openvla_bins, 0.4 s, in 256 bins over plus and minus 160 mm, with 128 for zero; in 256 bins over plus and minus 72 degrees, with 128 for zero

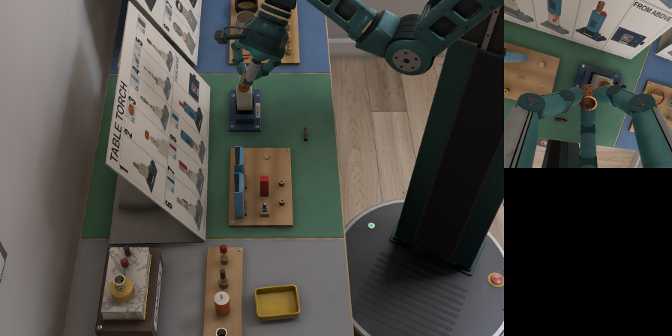R -7 -191 1431, -28 50 82, 22 -80 56, 14, tips 0 -15 151, 14 8 152, -12 7 151. Base. Camera 1209, -1 -60 -80

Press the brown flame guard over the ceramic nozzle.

121 99 135 115 177 159 21 128 128 128 128 128 128 128 128 128 128 128 128
